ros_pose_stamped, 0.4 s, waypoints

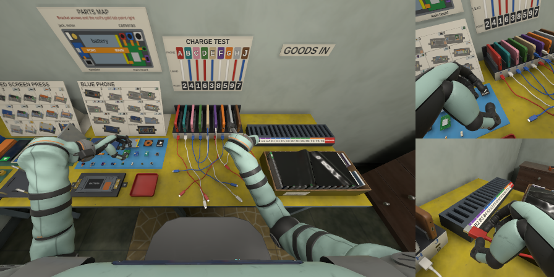R 491 -178 935, 60 8 -79, 15 -99 1, 5, tips 16 26 90, 15 50 92, 5 38 53. L 378 285 1012, 3 -57 -82, -100 -4 0, 14, tips 14 -21 91, 14 -58 91, 6 -37 62. Base. Head 0 49. Camera 98 1 1442, 62 0 -79, 0 -100 0
right_pose: {position: {x: 0.4907, y: -0.1784, z: 0.9351}, orientation: {x: -0.944, y: -0.072, z: -0.321, w: 0.018}}
right_gripper: {position: 0.0052}
right_thumb: {thumb_x: 0.0157, thumb_y: 0.0261, thumb_z: 0.0903}
right_index: {index_x: 0.0150, index_y: 0.0502, index_z: 0.0917}
right_middle: {middle_x: 0.0051, middle_y: 0.0377, middle_z: 0.0531}
left_pose: {position: {x: 0.3780, y: 0.2854, z: 1.0121}, orientation: {x: 0.689, y: -0.660, z: 0.218, w: 0.207}}
left_gripper: {position: 0.0139}
left_thumb: {thumb_x: 0.0140, thumb_y: -0.0208, thumb_z: 0.0906}
left_index: {index_x: 0.0141, index_y: -0.0578, index_z: 0.0914}
left_middle: {middle_x: 0.0055, middle_y: -0.0369, middle_z: 0.0619}
base: {forward: 0.0000, left: 0.0000, turn_left: 0.000}
head: {pan: -0.003, tilt: 0.850}

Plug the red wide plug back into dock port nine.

right_pose: {position: {x: 0.5257, y: -0.1724, z: 0.8506}, orientation: {x: -0.943, y: -0.043, z: -0.331, w: 0.007}}
right_gripper: {position: 0.0000}
right_thumb: {thumb_x: 0.0173, thumb_y: 0.0451, thumb_z: 0.0802}
right_index: {index_x: 0.0195, index_y: 0.0322, index_z: 0.0808}
right_middle: {middle_x: 0.0051, middle_y: 0.0372, middle_z: 0.0535}
left_pose: {position: {x: 0.3776, y: 0.2854, z: 1.0123}, orientation: {x: 0.688, y: -0.660, z: 0.218, w: 0.207}}
left_gripper: {position: 0.0146}
left_thumb: {thumb_x: 0.0141, thumb_y: -0.0207, thumb_z: 0.0906}
left_index: {index_x: 0.0141, index_y: -0.0579, index_z: 0.0914}
left_middle: {middle_x: 0.0056, middle_y: -0.0370, middle_z: 0.0618}
base: {forward: 0.0001, left: 0.0001, turn_left: 0.000}
